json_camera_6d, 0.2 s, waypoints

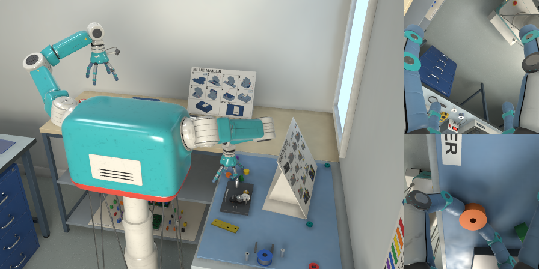R 129 206 1999, 0 87 49, 61 39 -69, 26, tips 0 -20 111, 96 0 109, 0 20 111, -93 0 112. L -465 -266 1868, 0 87 49, 97 12 -22, 126, tips 0 73 123, 73 0 123, 0 -73 123, -73 0 123. Base. Camera 1175, 0 -87 -49
{"right": {"position": [0.129, 0.206, 1.999], "rotation": [0.795, -0.292, 0.532, 0.606, 0.388, -0.694], "gripper": 0.026, "thumb": [0.000, -0.020, 0.111], "index": [0.096, 0.000, 0.109], "middle": [0.000, 0.020, 0.111], "ring": [-0.093, 0.000, 0.112]}, "left": {"position": [-0.465, -0.266, 1.868], "rotation": [0.247, -0.476, 0.844, 0.969, 0.119, -0.217], "gripper": 0.126, "thumb": [0.000, 0.073, 0.123], "index": [0.073, 0.000, 0.123], "middle": [0.000, -0.073, 0.123], "ring": [-0.073, 0.000, 0.123]}, "base": [0.000, 0.000, 0.000]}

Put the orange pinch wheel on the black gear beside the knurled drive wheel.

{"right": {"position": [0.128, 0.195, 1.987], "rotation": [0.803, -0.290, 0.520, 0.595, 0.395, -0.700], "gripper": 0.009, "thumb": [0.000, -0.012, 0.107], "index": [0.084, 0.000, 0.117], "middle": [0.000, 0.008, 0.105], "ring": [-0.084, 0.000, 0.117]}, "left": {"position": [-0.465, -0.266, 1.869], "rotation": [0.243, -0.478, 0.844, 0.970, 0.117, -0.213], "gripper": 0.126, "thumb": [0.000, 0.073, 0.123], "index": [0.073, 0.000, 0.123], "middle": [0.000, -0.073, 0.123], "ring": [-0.073, 0.000, 0.123]}, "base": [0.000, 0.000, 0.000]}
